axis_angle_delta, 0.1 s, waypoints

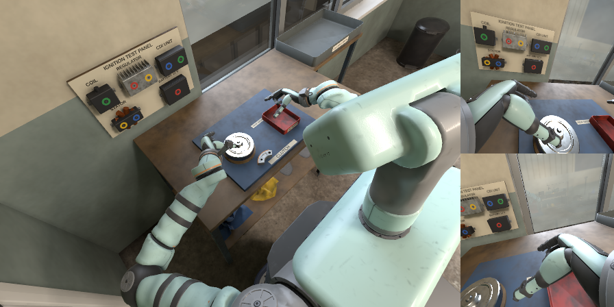R 521 -270 905, 39 72 -57, 88 -48 0, 56, tips 13 -9 104, 13 84 105, 5 36 63. L 523 -30 930, 12 -81 -57, -99 -14 0, 56, tips 13 9 104, 13 -85 105, 5 -36 62. Base. Camera 124 232 1529, 46 -33 -82, -68 -73 -9

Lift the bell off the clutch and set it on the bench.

right position: 0.0 0.0 0.0; rotation: -0.61 -0.79 0.01 0.4; gripper: 3.6; thumb: 0.0 1.6 0.1; index: 0.0 -1.0 0.0; middle: 0.0 0.0 0.0
left position: 0.2 -1.6 -3.0; rotation: 0.21 -0.87 0.44 0.1; gripper: 3.6; thumb: 0.0 -1.6 0.1; index: 0.0 1.3 0.0; middle: 0.0 0.0 0.0
base: 0.0 0.0 0.0
